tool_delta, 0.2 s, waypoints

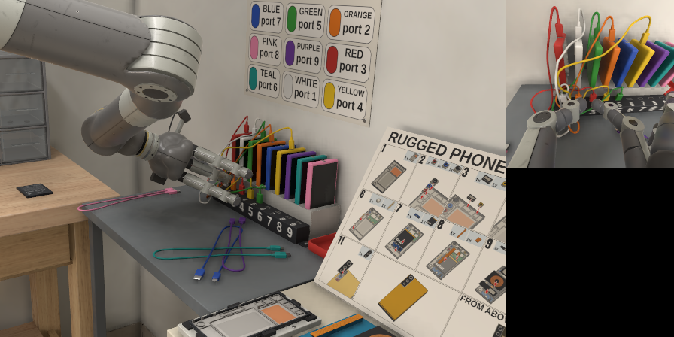R -58 389 1233, 81 44 40, 47 -6 -88, 7, tips 0 -17 176, 30 125 157, 0 13 178, -30 124 158. Base. Camera 473, 1 29 96, 100 -4 0

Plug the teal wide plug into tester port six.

R499545468500500500499t500501500i500500500m500500500r500501499 B500500500
